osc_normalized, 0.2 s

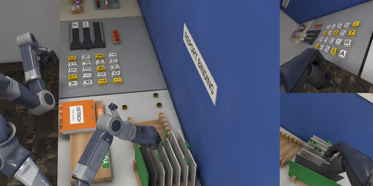R 594 -208 1055, 22 17 -96, 97 -17 19, 11, tips 15 34 125, 23 60 125, 7 60 125, -10 40 66, -21 39 59. L 400 559 997, 0 0 -100, -76 -65 0, 17, tips 17 -24 106, 17 -70 107, 6 -44 74, -10 -40 66, -22 -40 59. Base. Camera 104 -1282 2135, 32 75 -58, 92 -39 0

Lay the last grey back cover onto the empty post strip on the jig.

[-0.003, -0.001, 0.001, 0.004, -0.005, 0.000, 0.77, 0.000, 0.000, 0.000, 0.000, 0.000, 0.000, 0.000, 0.000, 0.000, 0.000, 0.000, 0.000, 0.000, 0.000, 0.000, 0.000, 0.000, 0.000, 0.000, 0.000, 0.000, 0.64, 0.000, 0.000, 0.000, 0.000, 0.000, 0.000, 0.000, 0.000, 0.000, 0.000, 0.000, 0.000, 0.000, 0.000, 0.000, 0.000, 0.000, 0.000]
